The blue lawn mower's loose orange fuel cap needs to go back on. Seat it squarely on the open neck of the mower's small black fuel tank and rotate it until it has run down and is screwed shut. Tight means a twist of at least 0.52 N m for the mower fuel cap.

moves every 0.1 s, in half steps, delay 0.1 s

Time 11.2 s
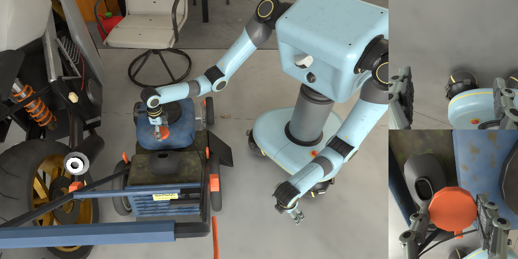C550 R443729434501600500514499599065e510683472 L574760353521596516441500580104e626710391

R494552432499500502500
R495562456
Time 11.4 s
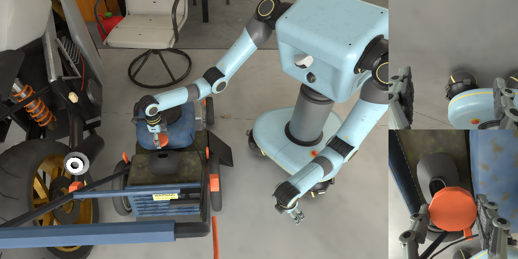C550 R442732427501600501514499599065e510681469 L574760353521596516441500580104e626710391

R499558480
R501548494
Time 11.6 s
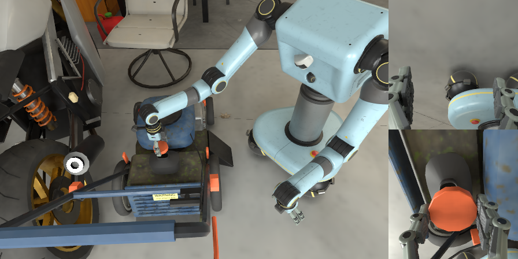C550 R442738422501600501514499599065e509677464 L574760353521596516441500580104e626710391

R500536500
R498524500
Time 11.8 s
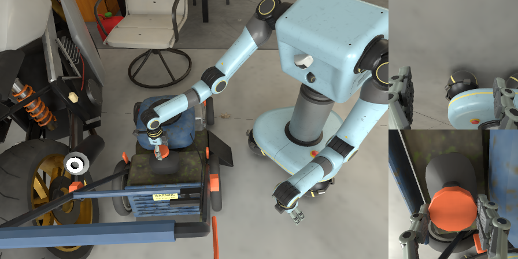C550 R442743421500600500514500599065e509676464 L574760353521596516441500580104e626710391

R500516500
hold
